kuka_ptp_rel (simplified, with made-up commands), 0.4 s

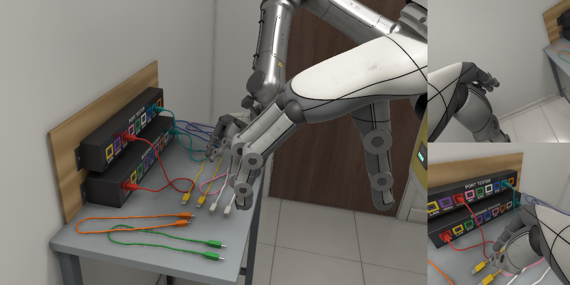R joints 116 42 -113 118 -117 80 0, 594 -112 137, 51 24 -82, 43 -90 0, 0, tips 17 38 134, 18 61 136, 7 47 80, -11 43 71. L joints 100 109 -66 109 -77 82 -154, 462 403 396, 0 0 -100, -100 0 0, 104, tips 9 10 133, 25 -112 135, 6 -113 135, -11 -113 131. Torso joints 674. Base. Camera 535 696 585, 6 -89 -46, -100 -8 4

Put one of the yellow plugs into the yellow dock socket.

R: PTP_REL {A1 -2.29, A2 4.69, A3 -2.49, A4 4.60, A5 -12.77, A6 -9.55, A7 -6.19}
R: GRIP(0.6)
R: SET_thumb({thumb_x 0.4, thumb_y 1.2, thumb_z -0.2})
R: SET_index({index_x 0.5, index_y 0.6, index_z -0.5})
R: SET_middle({middle_x 0.0, middle_y 0.0, middle_z 0.9})
L: PTP_REL {A1 -0.01, A2 0.08, A3 0.00, A4 0.02, A5 0.04, A6 -0.03, A7 -0.05}
